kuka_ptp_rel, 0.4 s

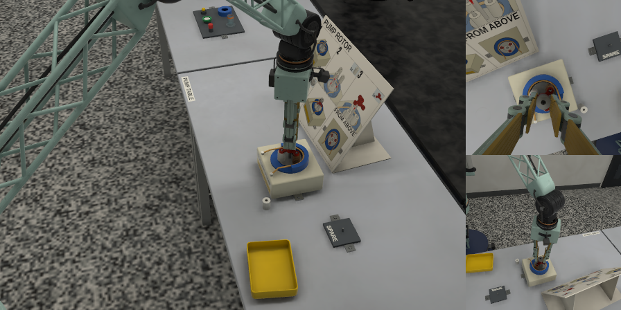R joints -33 55 77 0 48 -121, 817 505 147, 0 0 -100, -43 -90 0, 28. Torso joints 207. Camera 437 -581 1140, 14 72 -68, 97 -22 -3

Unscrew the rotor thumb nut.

PTP_REL {A1 -0.01, A2 -0.02, A3 0.03, A4 -0.01, A5 -0.04, A6 -9.15}
GRIP(1.2)
